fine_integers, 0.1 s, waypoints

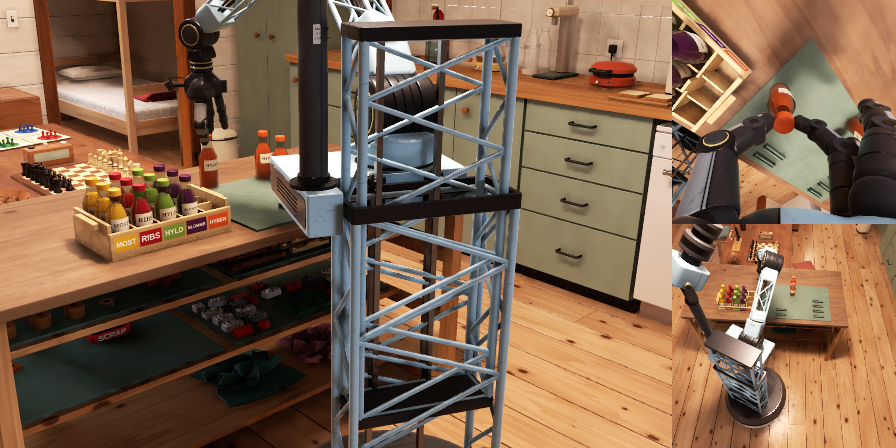R 745 287 1007, 8 -3 -100, 93 -36 8, 22, tips 0 -24 175, 30 103 172, 0 21 177, -30 103 173. Base. Camera -1354 562 1464, 90 -28 -33, -30 -96 0
74540,28731,100716,25360,17415,732,2235,0,-2424,17524,3034,10315,17237,0,2141,17702,-3035,10290,17306,0,0,0

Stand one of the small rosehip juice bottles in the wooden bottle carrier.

66601,30138,106716,25369,17446,700,835,0,-723,16911,3034,9597,17595,0,-366,16691,-3034,9866,17511,-18,4,-11
